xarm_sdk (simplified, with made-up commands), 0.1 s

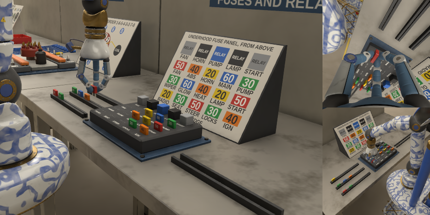R 363 115 989, -2 1 -100, 100 0 -2, 4, tips 0 -13 146, 6 6 144, -6 6 143. Base. Camera -113 -846 1258, 58 76 -29, 80 -60 3
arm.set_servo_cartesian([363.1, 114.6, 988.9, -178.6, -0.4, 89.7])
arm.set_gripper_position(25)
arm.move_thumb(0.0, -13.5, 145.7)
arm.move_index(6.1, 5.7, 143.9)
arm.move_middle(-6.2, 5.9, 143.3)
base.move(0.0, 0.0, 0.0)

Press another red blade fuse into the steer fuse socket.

arm.set_servo_cartesian([367.0, 59.3, 988.3, -178.2, 0.1, 89.7])
arm.set_gripper_position(0)
arm.move_thumb(0.0, 2.5, 137.4)
arm.move_index(-2.9, -7.3, 134.9)
arm.move_middle(1.8, -7.1, 135.3)
